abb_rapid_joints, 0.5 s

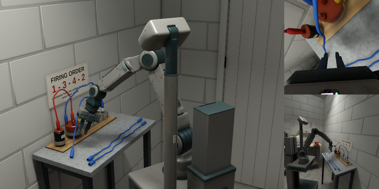R joints -14 20 19 111 18 34 23, 477 313 103, 10 39 -91, -7 -91 -40, 25. Torso joints 453. Base. Camera -1043 820 850, 82 -47 -33, -50 -87 -2
MoveAbsJ [-13.6,19.9,19.4,110.6,17.9,34.4,23.1], vmax, fine, tool0;
g_MoveTo 24.7;
Set_torso [452.7];
Set_base [0.0,0.0,0.0];

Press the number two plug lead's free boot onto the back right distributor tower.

MoveAbsJ [-19.9,21.8,19.0,108.9,21.2,39.1,38.3], vmax, fine, tool0;
Set_base [0.1,0.0,0.0];
